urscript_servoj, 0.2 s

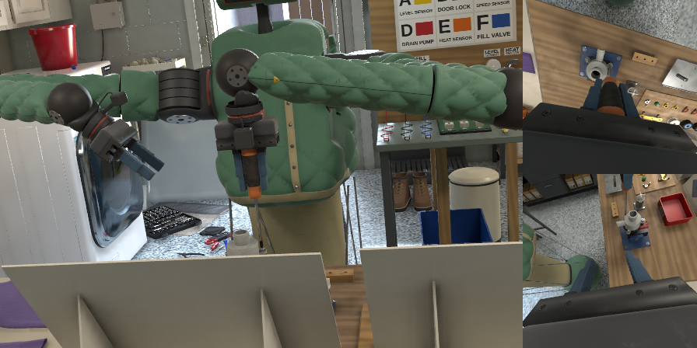R joints 119 72 -112 133 -52 51 138, 552 -193 244, 0 71 -70, 100 0 0, 55. L joints 90 33 -76 118 96 -102 -95, 625 23 219, 0 0 -100, 2 100 0, 29. Torso joints 625. Camera 1869 259 584, -95 -17 -27, -14 98 -12
servoj([2.0785, 1.2562, -1.9480, 2.3144, -0.9022, 0.8933, 2.4151]) # right
rq_move(127) # right
servoj([1.5744, 0.5819, -1.3339, 2.0673, 1.6812, -1.7761, -1.6639]) # left
rq_move(188) # left
set_torso([0.625])

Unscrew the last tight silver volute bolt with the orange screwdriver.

servoj([2.0691, 1.2571, -1.9548, 2.3173, -0.9119, 0.8841, 2.4104]) # right
servoj([1.5492, 0.5798, -1.3190, 2.0752, 1.6565, -1.7888, -2.1599]) # left
rq_move(255) # left
set_torso([0.632])
